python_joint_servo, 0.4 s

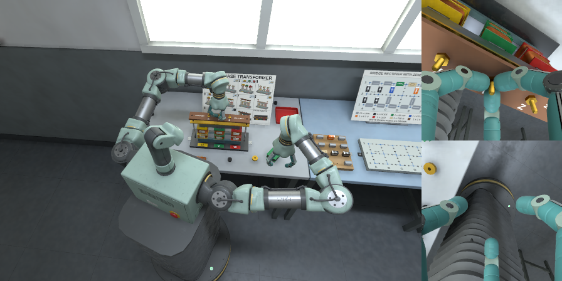R joints 130 73 -105 127 -113 127 -10, 333 -359 250, 0 0 -100, -94 -33 0, 60, tips 0 -38 147, 33 19 147, -33 19 147. L joints 105 12 -92 88 -110 111 29, 488 -1 214, -2 -1 -100, 98 -19 -1, 6, tips 0 11 133, 10 -6 133, -9 -5 133. Torso joints 316. Base. Camera -287 -358 1175, 52 28 -81, 43 -90 -3
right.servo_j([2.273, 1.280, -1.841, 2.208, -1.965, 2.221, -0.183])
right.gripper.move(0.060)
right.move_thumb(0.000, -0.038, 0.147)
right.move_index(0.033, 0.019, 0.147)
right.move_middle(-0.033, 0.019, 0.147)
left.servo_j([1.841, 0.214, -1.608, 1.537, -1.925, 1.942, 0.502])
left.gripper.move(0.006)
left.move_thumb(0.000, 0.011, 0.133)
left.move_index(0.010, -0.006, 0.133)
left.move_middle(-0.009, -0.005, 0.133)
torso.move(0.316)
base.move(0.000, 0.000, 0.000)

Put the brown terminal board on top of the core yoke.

right.move_thumb(0.000, -0.039, 0.146)
right.move_index(0.034, 0.019, 0.147)
right.move_middle(-0.032, 0.019, 0.147)
left.servo_j([1.818, 0.219, -1.608, 1.544, -1.931, 1.924, 0.514])
left.gripper.move(0.000)
left.move_thumb(0.000, 0.001, 0.125)
left.move_index(-0.005, 0.003, 0.121)
left.move_middle(0.006, 0.002, 0.122)
